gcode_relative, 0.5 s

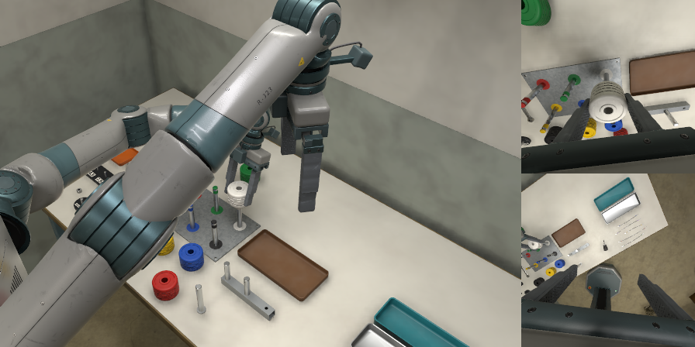R 631 25 643, 0 0 -100, 0 -100 0, 128. L 585 523 139, -25 -19 -95, 62 -79 0, 69. Camera 476 -579 1183, 12 75 -66, 99 -16 0

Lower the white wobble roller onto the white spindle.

T1 G91 G1 X0.2 Y-0.2 Z-0.1
T2 G91 G1 X-1.9 Y-1.6 Z-14.3 A0.0 B0.0 C0.0 S59.4
